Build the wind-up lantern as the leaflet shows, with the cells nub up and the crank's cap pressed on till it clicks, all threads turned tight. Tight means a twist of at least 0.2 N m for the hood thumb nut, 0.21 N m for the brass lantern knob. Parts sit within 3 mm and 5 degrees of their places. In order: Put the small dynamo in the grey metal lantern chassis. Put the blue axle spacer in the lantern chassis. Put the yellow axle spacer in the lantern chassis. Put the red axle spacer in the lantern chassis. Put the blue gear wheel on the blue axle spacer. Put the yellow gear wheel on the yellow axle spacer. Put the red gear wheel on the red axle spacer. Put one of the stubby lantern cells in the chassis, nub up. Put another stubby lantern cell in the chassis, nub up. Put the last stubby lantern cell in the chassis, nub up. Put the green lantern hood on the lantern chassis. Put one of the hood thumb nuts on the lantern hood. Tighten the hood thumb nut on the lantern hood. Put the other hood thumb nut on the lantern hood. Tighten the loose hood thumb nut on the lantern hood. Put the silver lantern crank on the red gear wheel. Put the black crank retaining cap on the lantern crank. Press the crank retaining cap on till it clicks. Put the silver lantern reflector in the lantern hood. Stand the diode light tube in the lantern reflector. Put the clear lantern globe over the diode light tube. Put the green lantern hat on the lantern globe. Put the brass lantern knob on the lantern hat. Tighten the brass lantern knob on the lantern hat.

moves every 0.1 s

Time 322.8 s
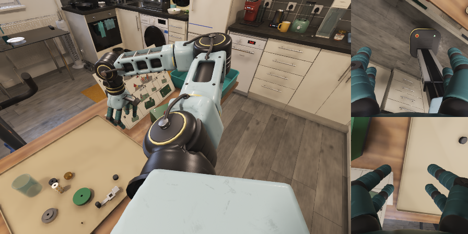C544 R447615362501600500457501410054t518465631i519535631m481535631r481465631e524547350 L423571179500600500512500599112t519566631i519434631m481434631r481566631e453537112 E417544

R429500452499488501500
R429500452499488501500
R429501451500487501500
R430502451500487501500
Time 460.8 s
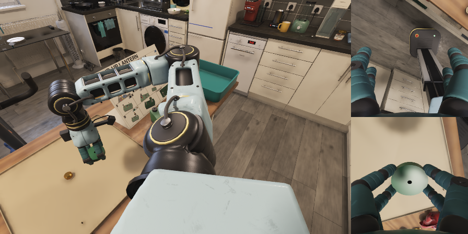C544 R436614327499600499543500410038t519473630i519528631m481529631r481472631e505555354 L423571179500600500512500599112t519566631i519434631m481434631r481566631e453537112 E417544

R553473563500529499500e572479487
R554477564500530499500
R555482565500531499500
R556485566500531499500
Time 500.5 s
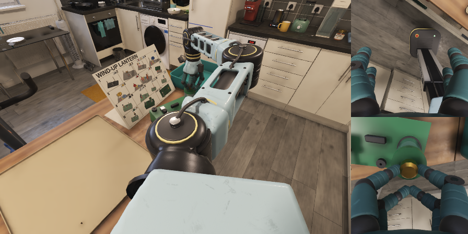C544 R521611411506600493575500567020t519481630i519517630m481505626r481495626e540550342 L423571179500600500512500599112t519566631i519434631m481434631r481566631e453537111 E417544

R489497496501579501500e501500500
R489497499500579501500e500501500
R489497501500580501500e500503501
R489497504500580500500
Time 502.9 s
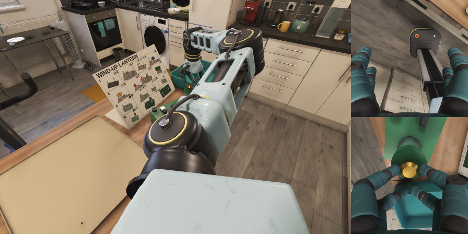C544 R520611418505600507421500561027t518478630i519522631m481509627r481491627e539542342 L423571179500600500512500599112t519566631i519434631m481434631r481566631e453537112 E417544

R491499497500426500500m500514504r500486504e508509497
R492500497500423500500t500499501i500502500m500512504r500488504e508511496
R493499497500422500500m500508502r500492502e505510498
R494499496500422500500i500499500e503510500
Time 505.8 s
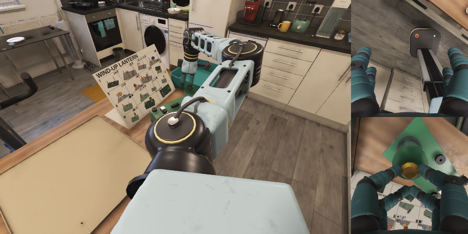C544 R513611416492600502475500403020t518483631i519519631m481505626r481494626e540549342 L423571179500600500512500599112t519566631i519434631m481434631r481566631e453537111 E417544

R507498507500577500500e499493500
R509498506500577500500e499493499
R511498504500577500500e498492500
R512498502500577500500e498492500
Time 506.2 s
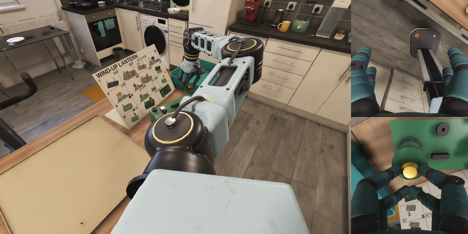C544 R516611419496600507411500454020t518483631i519519631m481505626r481494626e540546342 L423571179500600500512500599112t519566631i519434631m481434631r481566631e453537111 E417544

R512498500500577500500e497491500
R512498498500577500500e496491501
R511498495500578500500e496491501
R510498494500574500500t500515494i500476490m500490495r500510495e496492501
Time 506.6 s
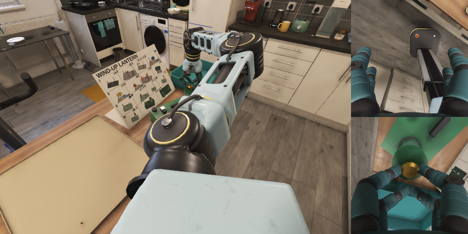C544 R520611419503600508407500537020t518483631i519519631m481505626r481494626e539544342 L423571179500600500512500599112t519566631i519434631m481434631r481566631e453537111 E417544

R507498494500553500500t500505498i500492497m500497498r500503498
R503498496500525500500t500499500i500501500m500501500r500499500
R498498499500487500500t500497500i500503500m500503500r500497500
R494498500500456500500t500496500i500505500m500505500r500495500
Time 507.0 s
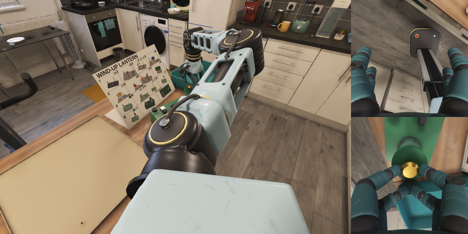C544 R521611418506600506429500570025t518480631i519521632m481507627r481492627e539542342 L423571179500600500512500599112t519566631i519434631m481434631r481566631e453537112 E417544

R491499498500435500500t501493500i500507500m500512503r500488503e507507497
R491499496500429500500i500504500m500513504r500487504e508508496
R493500496500439500500t500498500i500501499m500512503r500488503e507509497
R496499497500454500500m500508502r500492502
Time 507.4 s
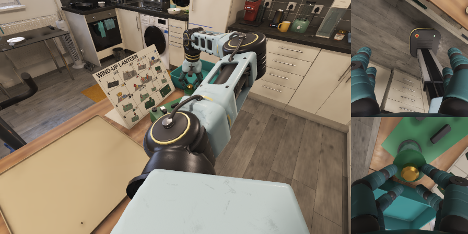C544 R518611418500600508400500507036t519474631i519526631m481520630r481480630e541544341 L423571179500600500512500599112t519566631i519434631m481434631r481566631e453537112 E417544

R498499498500466500500t500501500i500499500m500505501
R498499498501472500500r500497501
R498499498501474500500
R498499498501472500500
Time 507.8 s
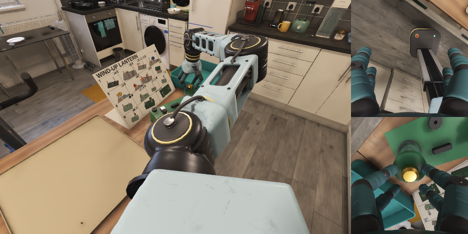C544 R517611417498600508403500475034t518475631i519525631m481524631r481476631e542545341 L423571179500600500512500599112t519566631i519434631m481434631r481566631e453537112 E417544

R497499497500459500500
R497499496500444500500e501510501
R496499495500431500500
R497499494500426500500
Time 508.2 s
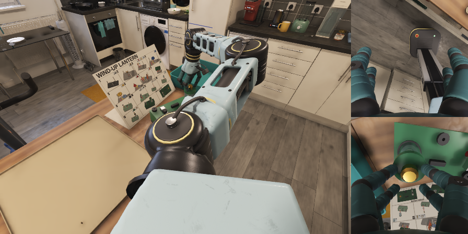C544 R516611416494600506432500426034t519475631i519525631m481524631r481475631e542547341 L423571179500600500512500599112t519566631i519434631m481434631r481566631e453537112 E417544

R498499493500424500500
R499499492501423500500
R499499491501423500500e497507504
R499499490501423500500e498506502
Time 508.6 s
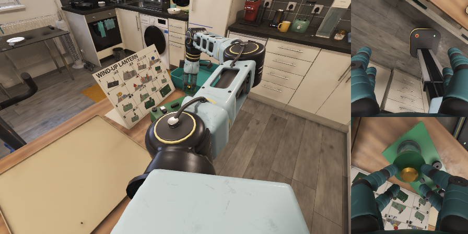C544 R515611415491600500499500400034t519475631i519525631m481524631r481475631e541549342 L423571179500600500512500599112t519566631i519434631m481434631r481566631e453537112 E417544

R500499489500423500500e498505501
R501499489500427500500e499504501
R502499492500446500500e499502501
hold
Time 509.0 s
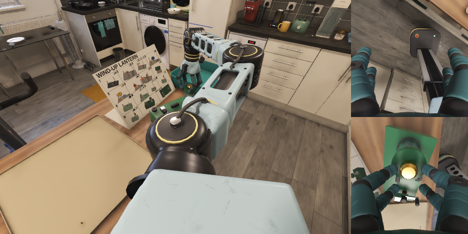C544 R515611412494600494573500432034t519475631i519525631m481524631r481475631e541551342 L423571179500600500512500599112t519566631i519434631m481434631r481566631e453537112 E417544

R502499497500488500500
hold
hold
hold
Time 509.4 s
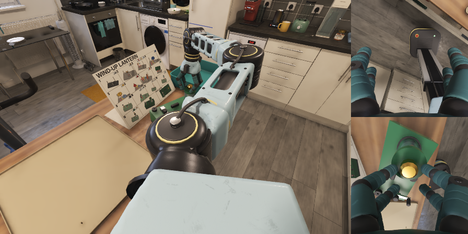C544 R515611411495600493584500446034t519475631i519525631m481524631r481475631e540550342 L423571179500600500512500599112t519566631i519434631m481434631r481566631e453537112 E417544

R499499499500510500500
R498499500500519500500t500506500i500494500m500495500r500506500
R498499500500519500500t500512500i500487500m500489500r500512500
Rt500512500i500487500m500489500r500512500
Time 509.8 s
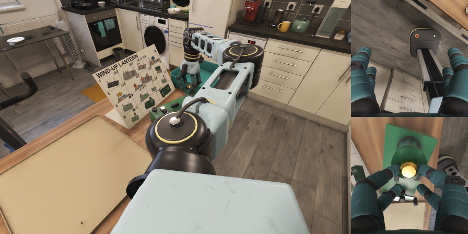C544 R515611411494600493575500433023t519480632i519519632m481518631r481482631e541550342 L423571179500600500512500599112t519566631i519434631m481434631r481566631e453537112 E417544

Rt500502499i500496498m500498499r500503499
Rt500513494i500480490m500484492r500516492
Rt500524487i500464478m500471482r500529481
Rt500529483i500458471m500465475r500534474
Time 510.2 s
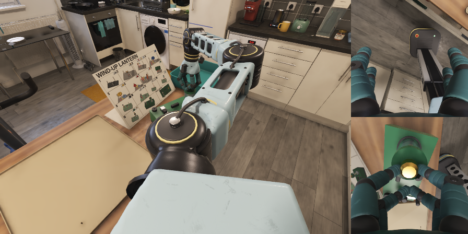C544 R515611411494600493573500432020t518482630i519518631m481506626r481495626e541550342 L423571179500600500512500599112t519566631i519434631m481434631r481566631e453537111 E417544

Rt500528484i500459472m500474481r500526481
R501497499501504500500t500530484i500457471m500473481r500527481
R499497501501523500500i500457470
R497497504501543500500r500527480
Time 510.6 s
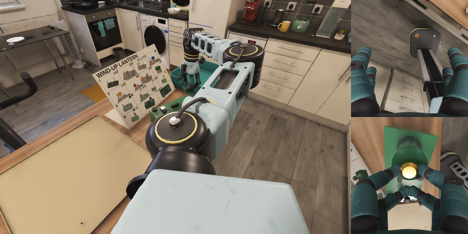C544 R514611411494600494565500424019t518482630i519517631m481505626r481496626e541550342 L423571179500600500512500599112t519566631i519434631m481434631r481566631e453537111 E417544

R497497506500556500500e500500499
R498497507500558500500
R499497507500556500500
R501497507501555500500
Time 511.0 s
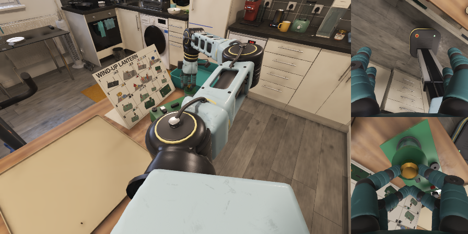C544 R513611414492600498515499401019t518482630i519518631m481505626r481496626e540550342 L423571179500600500512500599112t519566631i519434631m481434631r481566631e453537111 E417544

R502497506501555500500
R503497506501552500500e501497499
R503497504501538500500
hold
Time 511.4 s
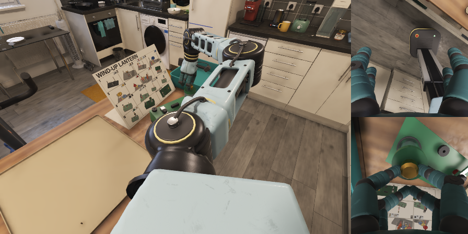C544 R514611416492600503457500410019t518482630i519518631m481505626r481496626e541548341 L423571179500600500512500599112t519566631i519434631m481434631r481566631e453537111 E417544

hold
hold
hold
hold
R502497500500516500500
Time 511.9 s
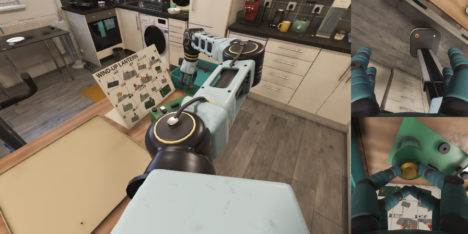C544 R514611417492600504454500411019t518482630i519518631m481505626r481496626e541548341 L423571179500600500512500599112t519566631i519434631m481434631r481566631e453537111 E417544

R504497502500530500500
R504497502500530500500
hold
hold
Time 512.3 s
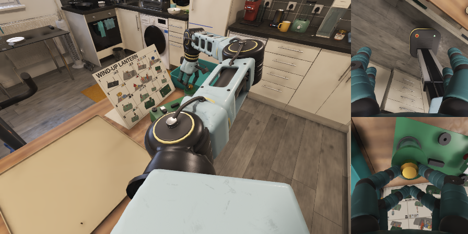C544 R514611417493600506432499427019t518482630i519517631m481505626r481496626e541547341 L423571179500600500512500599112t519566631i519434631m481434631r481566631e453537111 E417544

hold
hold
R501497498500501499500
hold
hold
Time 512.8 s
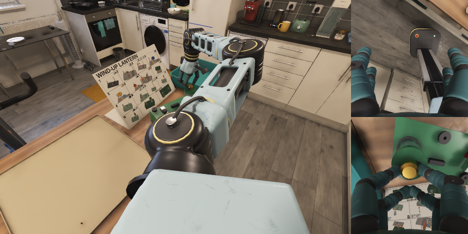C544 R514611418493600506431499428019t518482630i519517631m481505626r481496626e540547341 L423571179500600500512500599112t519566631i519434631m481434631r481566631e453537111 E417544

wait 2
R501496498
R502495498
R502494497
hold
Rt501529485i499457469m500473480
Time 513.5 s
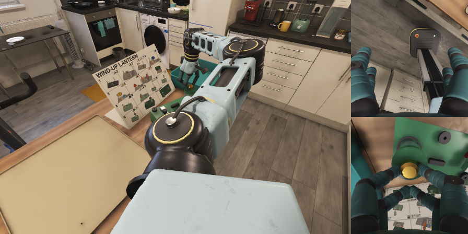C544 R515611417493600506431499428019t518482630i519518631m481505626r481496626e541547341 L423571179500600500512500599112t519566631i519434631m481434631r481566631e453537111 E417544

Ri499457469
Ri499457469
Ri499457469
Ri499457469
R501498497500500500500i499457469
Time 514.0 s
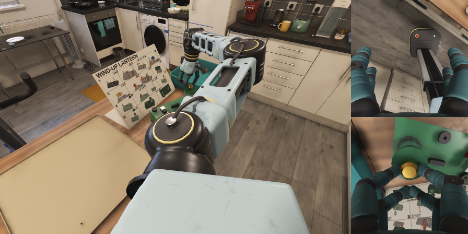C544 R515611417493600506430500428019t518482630i519518631m481505626r481496626e541547341 L423571178500600500512500599112t519566631i519434631m481434631r481566631e453537111 E417544

Ri498457469
Ri498457469
Ri498457469
R501499498500500500500i498457469
Ri498457469
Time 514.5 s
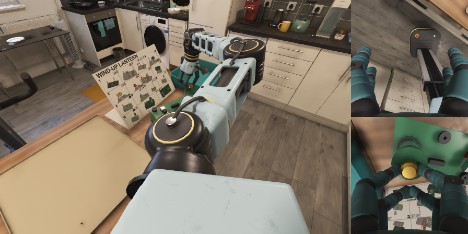C544 R515611417493600506430499428019t518482630i519517631m481505626r481496626e541547341 L423571179500600500512500599112t519566631i519434631m481434631r481566631e453537111 E417544

hold
Rm500474480r500526480
Rt501528486i500458471m500476481r500524481
Rt500514495i500477490m500489493r500511493
Rt500499500i500501500m500504500r500496500
Rt500498500i500502500m500506500r500494500
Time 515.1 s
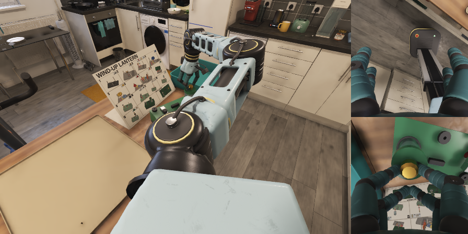C544 R515611418493600506430499428021t518481630i519518631m481506626r481494626e541547341 L423571179500600500512500599112t519566631i519434631m481434631r481566631e453537111 E417544

Rt500496500i500504500m500508501r500492501
Rt500494500i500506500m500512503r500487503
Rt500494500i500506500m500513504r500486504
R500499499t500498501m500511504r500488504
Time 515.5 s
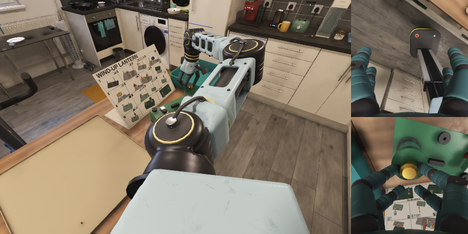C544 R515611418493600506430499428033t518475631i519524631m481518628r481482628e541547342 L423571179500600500512500599112t519566631i519434631m481434631r481566631e453537112 E417544

Ri500502500m500508502
R499497497500487499500m500505501r500496501
R498496495500467499500m500503501
R498495494500461499500m500501501
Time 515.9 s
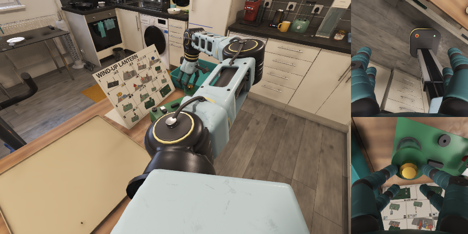C544 R514611417493600505439500421034t518475631i519525631m481525630r481475631e540547342 L423571179500600500512500599112t519566631i519434631m481434631r481566631e453537112 E417544

R499496495500471500500
hold
Rm500499500
hold
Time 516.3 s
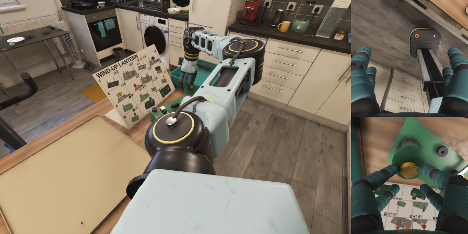C544 R514610416492600503461500408034t518475631i519525631m481526631r481475631e540547342 L423571179500600500512500599112t519566631i519434631m481434631r481566631e453537112 E417544

hold
R499500498500489500500
R498501497501479500500t500507499i500494500m500494500r500505500
R498501496501479500500t500513499i500488500m500488500r500511500
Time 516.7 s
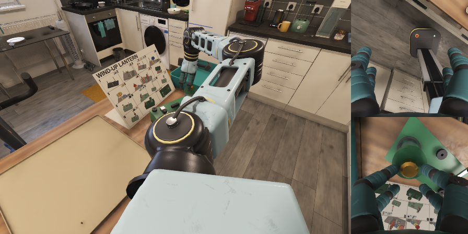C544 R513610416492600502473500404028t518479631i519523631m481523631r481477631e540547342 L423571179500600500512500599112t519566631i519434631m481434631r481566631e453537112 E417544

Rt500513500i500488500m500488500r500511501
Rt500501500i500495500m500496500r500508500
Rt500511495i500483493m500487494r500513495
Rt500523487i500467481m500473483r500527483
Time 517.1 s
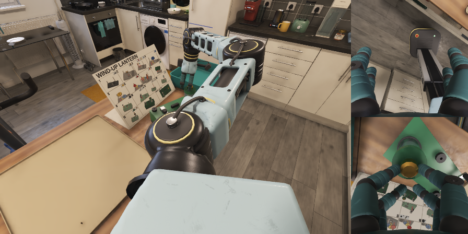C544 R513611415492600502481500402021t518481631i519519631m481510629r481491629e541547342 L423571179500600500512500599112t519566631i519434631m481434631r481566631e453537111 E417544

Rt500531482i500458471m500464474r500534475
R500498499m500473480r500526480
R500497499500501500500t500529484
R500497500500508500500
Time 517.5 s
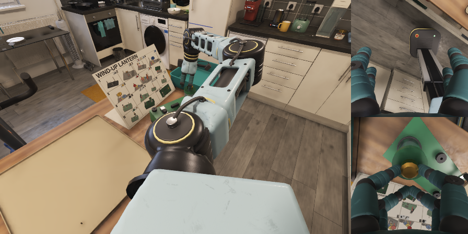C544 R513611415491600502480500402019t518483630i519518631m481505626r481495626e540548341 L423571179500600500512500599112t519566631i519434631m481434631r481566631e453537111 E417544

R500497501500515500500e499502501
R500497501500515500500
hold
R500497499
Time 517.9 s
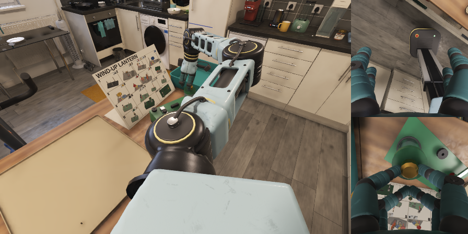C544 R513611416491600502467499405019t518482630i519518631m481505626r481495626e540548342 L423571179500600500512500599112t519566631i519434631m481434631r481566631e453537111 E417544

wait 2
Rt501522489i500467481m500480486r500519487
Rt500508497i500488495m500493496r500507496
Rt500499500i500501500m500501500r500499500
Rt500497500i500503500m500503500r500497500
Rt500496500i500505500m500505500r500496500
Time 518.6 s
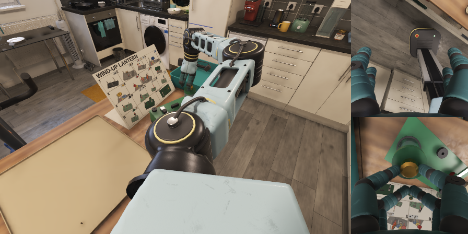C544 R513611416491600502467499406025t517479631i519521631m481507626r481493627e540548342 L423571179500600500512500599112t519566631i519434631m481434631r481566631e453537111 E417544

Rt501493500i500507500m500513503r500488503
Rt501493500i500504500m500514504r500486504
Rt501498501m500513504r500487504
R501497499t500496500i500505500m500513502r500487502
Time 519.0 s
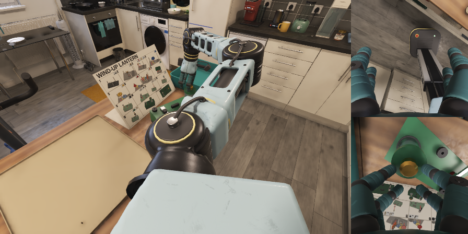C544 R513611416492600503466500406037t518473631i519526631m481518629r481482629e540548342 L423571179500600500512500599112t519566631i519434631m481434631r481566631e453537112 E417544

R501485499t500486500i500516500m500521501r500478501
R501470497t500484500i500517500m500520501r500480501
R501457492
R500453485r500493500
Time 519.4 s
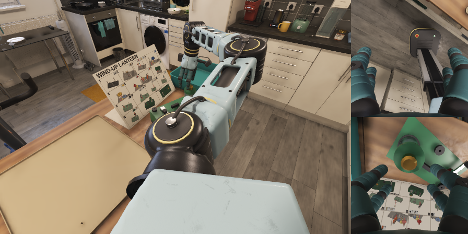C544 R513604416492600503466500406066t518458631i519541631m481540631r481460632e541546341 L423571179500600500512500599112t519566631i519434631m481434631r481566631e453537111 E417544

R500459473t500499500
R500471464e525489476
R501485462e526494475
R501495466e522500479
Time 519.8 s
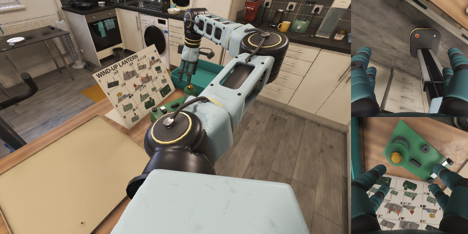C544 R513593407492600504466501406070t518457631i519543631m481543631r481457631e548541335 L423571179500600500512500599112t519566631i519434631m481434631r481566631e453537112 E417544

R501500477e514500486
R500501487
hold
hold
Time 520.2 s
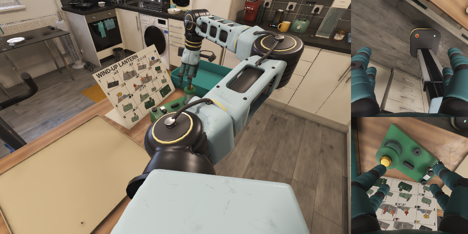C544 R513593401492600503466500406070t518457631i519543631m481543631r481457631e551541331 L423571179500600500512500599112t519566631i519434631m481434631r481566631e453537112 E417544

hold
hold
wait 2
R500501500
hold
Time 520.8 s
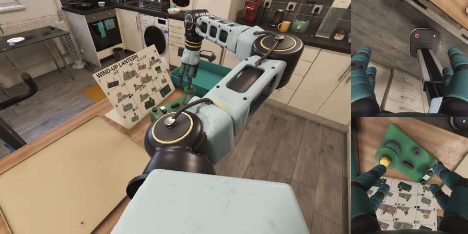C544 R513593401492600503466500406070t518457631i519543631m481543631r481457631e551541331 L423571179500600500512500599112t519566631i519434631m481434631r481566631e453537112 E417544

hold
hold
hold
hold
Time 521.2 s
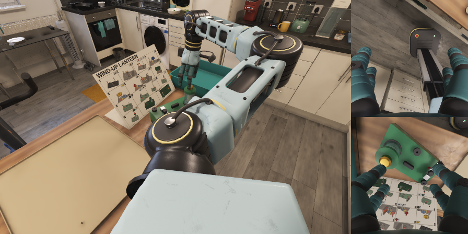C544 R513594401492600503466500406070t518457631i519543631m481543631r481457631e551541331 L423571179500600500512500599112t519566631i519434631m481434631r481566631e453537112 E417544

hold
hold
hold
hold
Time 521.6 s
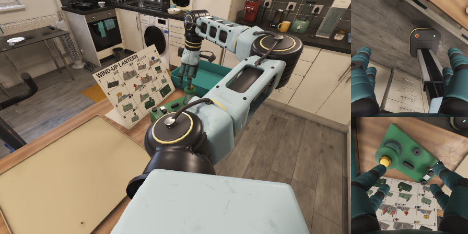C544 R513594401492600503466500406070t518457631i519543631m481543631r481457631e551541331 L423571179500600500512500599112t519566631i519434631m481434631r481566631e453537112 E417544

done
